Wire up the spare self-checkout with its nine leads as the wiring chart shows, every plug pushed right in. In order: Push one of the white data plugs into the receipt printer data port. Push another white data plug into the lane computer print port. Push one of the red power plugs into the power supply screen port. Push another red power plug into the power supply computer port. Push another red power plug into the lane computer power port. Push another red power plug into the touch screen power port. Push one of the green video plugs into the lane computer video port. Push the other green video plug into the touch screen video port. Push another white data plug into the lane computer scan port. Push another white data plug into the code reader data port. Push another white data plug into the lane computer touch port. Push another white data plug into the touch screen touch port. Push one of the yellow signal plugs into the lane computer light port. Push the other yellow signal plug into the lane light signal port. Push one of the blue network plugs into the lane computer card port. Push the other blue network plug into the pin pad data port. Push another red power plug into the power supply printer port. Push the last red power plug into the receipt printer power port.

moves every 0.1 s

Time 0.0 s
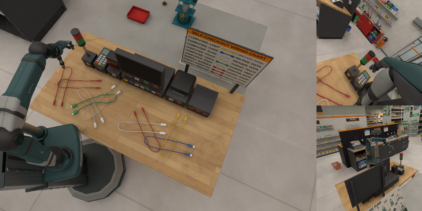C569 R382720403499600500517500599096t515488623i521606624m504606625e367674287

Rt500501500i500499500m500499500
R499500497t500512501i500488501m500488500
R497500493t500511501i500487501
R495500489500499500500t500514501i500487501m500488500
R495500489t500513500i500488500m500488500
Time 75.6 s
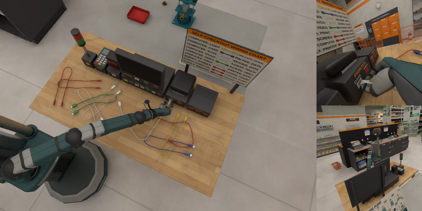C569 R520797366536550579591499459003t516534623i516559625m507545563e398746300

R500502505
R500502505500499500500
hold
hold
R499501503500500499500
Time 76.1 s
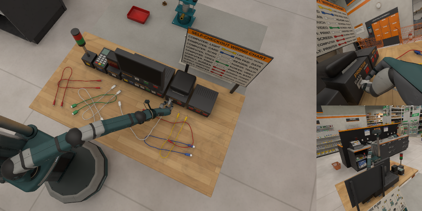C569 R520797366536550579591498459003t516534623i516559625m507545563e398746300

R498501502501500498500
R499502502501500497500
hold
R500503503
R499503504
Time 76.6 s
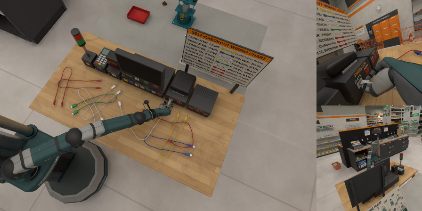C569 R520797366538548579591496459003t517534623i516559625m507545563e398746300

R499503504500500501500
R498501505499499503500
R498500505498499504500
R499499505498499504500
R500500504498500503500
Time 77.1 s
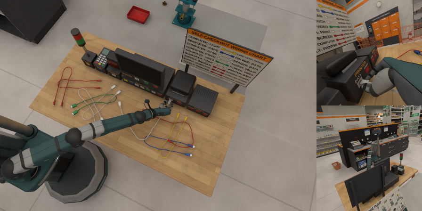C569 R520797366535551578591500459003t517534623i516560625m507545563e398745301

R501500504499500503500
R501502504499500502500
R501503504
R500504505
R499503505500499499500
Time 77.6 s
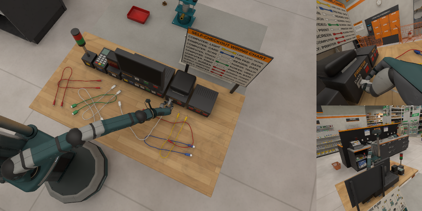C569 R520798367534553578591501459003t516534623i516560625m507545563e398747301

R499502505501499498500
R499501505502500497500
hold
hold
hold
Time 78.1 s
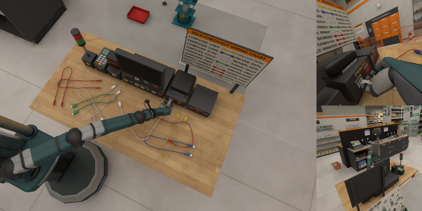C569 R520797367536550579591499459003t516534623i516560625m507545563e398746301

R500501503t501511497i502487496
R500500501t501507498i501491498
Rt501505498i501493498
Rt501504499i501494499
R500502502t501502500i501495499m500500502
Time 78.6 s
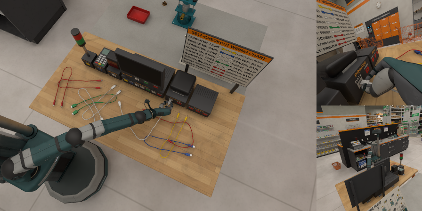C569 R520797367536550579591499459004t516533623i516560626m507545563e398746301

R500504502t500502500m500500503
R500505502t500501500i500496499m500499504
R499504501i500497499m500499503
R499502501m500499503
R500503501t500501500m500500503
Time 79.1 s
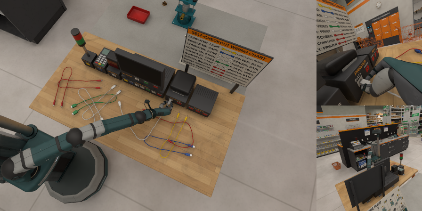C569 R520799367536550579591499459005t516532624i515560626m507543567e398747301

hold
Rm499500502
Ri500498499
hold
Rt499501499m500500501
hold
Rt499503499i500496499
Rt500507498i501493498m500500499
Rt500509498i501491498m500500497
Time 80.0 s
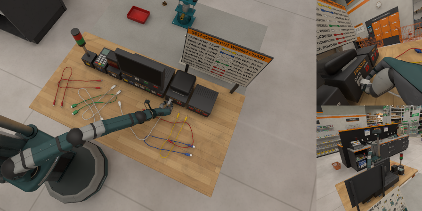C569 R520799367536550579591499459004t516532624i516560625m506543570e398748301

hold
R499499500m500500497
R500498500m500500497
R500498501m500500497
R500498501i502491497m500500497
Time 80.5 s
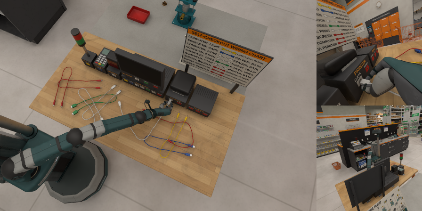C569 R520799367536550579591499459004t516533624i516559626m506544565e398748301

R499497501
Rt501509497i502490496m500501498
Rt501511497i501488496
Rt502513496i502486495m500501499
Rt501511497i502488496
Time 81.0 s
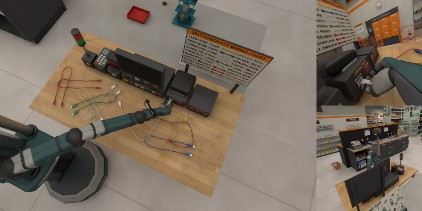C569 R520798367536550579591499459004t516533624i516559625m506545563e398747301

Rt501508498i502490497
Rt501510497i502488496
Rt501513496i502485495
Rt502515495i503484494
Rt502516495i503483494
R500499501t502516494
hold
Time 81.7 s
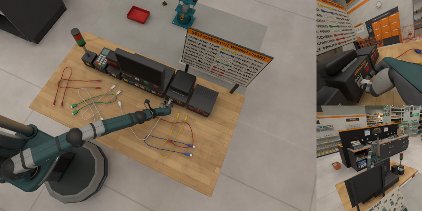C569 R520798367536550579591499459003t516534624i516559625m506545563e398747301

Rt502515495
R500500502
R500500504
R500500505
R500501506500499500500
